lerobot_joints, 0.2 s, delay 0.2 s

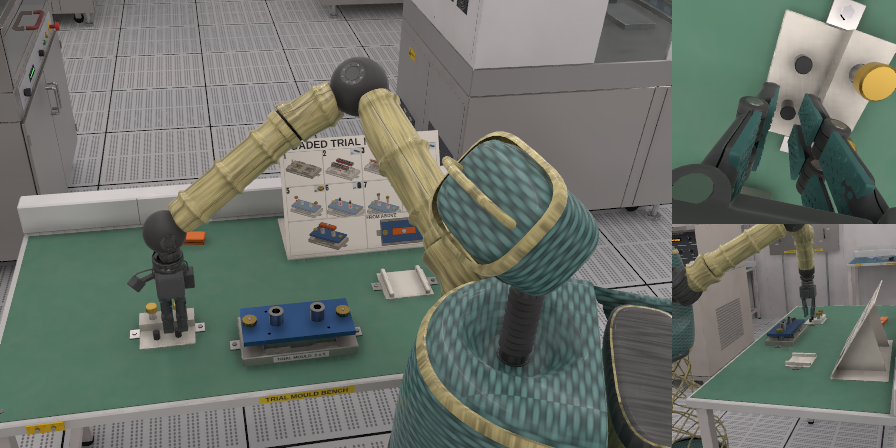R joints 132 44 28 106 -65 -55 14, 719 -342 54, 0 1 -100, 41 -91 -1, 21. Torso joints 614. Base. Camera 140 754 1122, 17 -81 -56, -97 -23 3
{"j1.pos": 131.6, "j2.pos": 43.7, "j3.pos": 27.5, "j4.pos": 106.0, "j5.pos": -65.2, "j6.pos": -55.4, "j7.pos": 13.5, "grip.pos": 19, "t1.pos": 614.0, "forward.pos": 0.0, "left.pos": 0.0, "turn_left.pos": 0.0}

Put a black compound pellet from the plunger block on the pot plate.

{"j1.pos": 130.5, "j2.pos": 43.6, "j3.pos": 26.8, "j4.pos": 105.8, "j5.pos": -65.9, "j6.pos": -53.9, "j7.pos": 13.5, "grip.pos": 19, "t1.pos": 614.0, "forward.pos": 0.1, "left.pos": 0.0, "turn_left.pos": 0.0}
